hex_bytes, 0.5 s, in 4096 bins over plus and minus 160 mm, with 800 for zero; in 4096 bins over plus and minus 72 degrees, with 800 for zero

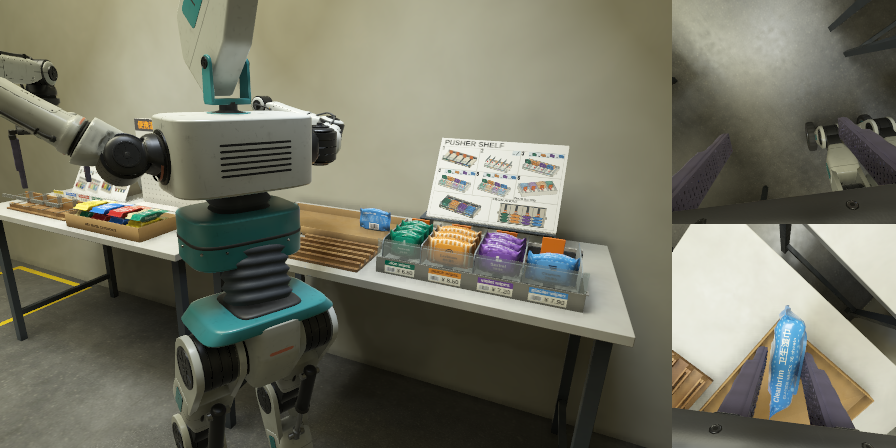R -264 327 1643, 0 100 0, -12 0 99, 40. L -707 240 1106, 0 100 0, 80 0 60, 128. Base. Camera 531, 0 30 95, 100 -2 0

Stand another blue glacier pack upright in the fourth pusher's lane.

800800800800800800B428008008008008008000003E17FF803
